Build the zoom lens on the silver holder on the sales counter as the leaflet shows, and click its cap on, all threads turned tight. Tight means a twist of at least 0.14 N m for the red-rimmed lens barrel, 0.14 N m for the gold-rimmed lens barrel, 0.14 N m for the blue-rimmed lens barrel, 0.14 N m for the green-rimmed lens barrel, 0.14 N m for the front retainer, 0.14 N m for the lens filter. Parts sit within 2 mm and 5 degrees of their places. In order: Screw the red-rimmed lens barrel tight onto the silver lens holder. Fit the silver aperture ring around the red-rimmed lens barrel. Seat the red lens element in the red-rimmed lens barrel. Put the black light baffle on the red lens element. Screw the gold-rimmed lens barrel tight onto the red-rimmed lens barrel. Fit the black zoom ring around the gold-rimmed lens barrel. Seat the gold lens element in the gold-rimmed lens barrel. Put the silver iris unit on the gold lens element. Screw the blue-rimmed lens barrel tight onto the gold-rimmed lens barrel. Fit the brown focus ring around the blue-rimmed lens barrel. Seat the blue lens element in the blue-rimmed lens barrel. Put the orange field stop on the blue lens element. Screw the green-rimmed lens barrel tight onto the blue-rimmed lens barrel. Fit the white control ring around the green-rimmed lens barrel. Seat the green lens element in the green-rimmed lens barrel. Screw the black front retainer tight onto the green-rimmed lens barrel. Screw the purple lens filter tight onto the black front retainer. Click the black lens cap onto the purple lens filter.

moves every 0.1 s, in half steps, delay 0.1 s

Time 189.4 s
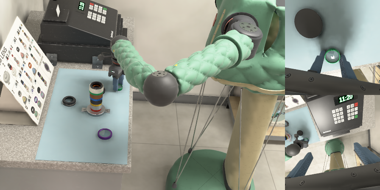C536 R490688740500600500504500600110e544656851 L500800665500600500544500590039e539714549

L489432476500480500500
L482416457500474500500e534470477
L476410442500470500500e545468470
L466410431500466500500e547474470
L464416426498466499500e544480472
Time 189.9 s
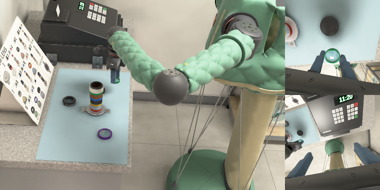C536 R490687740500600500504500600110e544657851 L496783656500600501528499596039e548707542

L462422424498466499500
L462428419498464499500
L458438416500464500500
L457446414499460502500e532496483
L466478425498462501500e522498488
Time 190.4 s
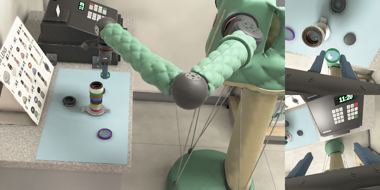C536 R490688740500600500504500600110e544657851 L485764635500600501496499600039e561704534

L475506444498466499500
L486516471498478499500
L496512493
L501504502499498502500
hold
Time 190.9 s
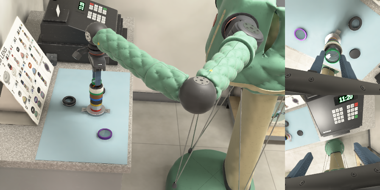C536 R490687740500600500504500600110e544657851 L478764622501600500472500596039e566705531

hold
hold
L502498501
L501502502
L499506502
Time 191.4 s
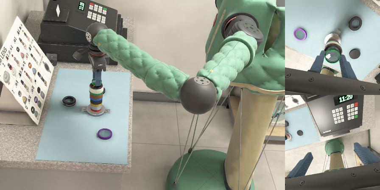C536 R490687740500600500504500600110e544657851 L479765622500600500471500596039e566705531

L501506502
L503506503
L503506503
L504506501
hold
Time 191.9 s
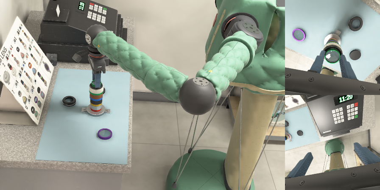C536 R490687740500600500504500600110e544657851 L478767622500600500471500596039e566706531

hold
L501498502
hold
L501498502500500500533
hold
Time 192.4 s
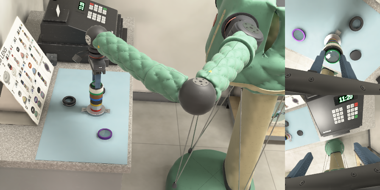C536 R490687740500600500504500600110e544657851 L478768622500600500471500596039e566706531

hold
hold
hold
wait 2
L503490503
L499482504500496500500
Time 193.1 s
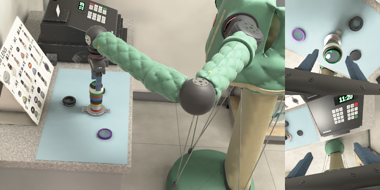C536 R490687740500600500504500600110e544657851 L478768622500600500471500596072e566706531

L487466509500482500500
L469456514500468500500
L440466526500452500500e438474538
L421494535500442500500e420478551
L416524535499442502500e417490554
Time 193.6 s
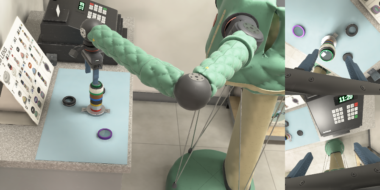C536 R490687740500600500504500600110e544657851 L471761625500600500452500587072e560703535

L426550530499450502500
L439572523499456502500
L455582518500464500500
L469590514499472502500e453532532
L479592513499478502500e458534529
